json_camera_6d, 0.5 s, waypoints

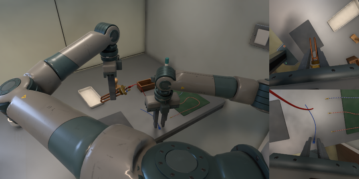R 109 154 803, 0 75 67, 98 -12 13, 22. L -92 23 770, 2 84 54, -9 -53 84, 27. Camera 609, -2 -82 -57
{"right": {"position": [0.109, 0.154, 0.803], "rotation": [-0.179, -0.654, 0.735, 0.984, -0.121, 0.132], "gripper": 0.022}, "left": {"position": [-0.092, 0.023, 0.770], "rotation": [-0.996, 0.063, -0.069, -0.092, -0.533, 0.841], "gripper": 0.027}}

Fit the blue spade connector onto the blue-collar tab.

{"right": {"position": [0.109, 0.160, 0.807], "rotation": [-0.178, -0.659, 0.731, 0.984, -0.120, 0.131], "gripper": 0.000}, "left": {"position": [-0.093, 0.023, 0.770], "rotation": [-0.996, 0.064, -0.069, -0.092, -0.533, 0.841], "gripper": 0.000}}
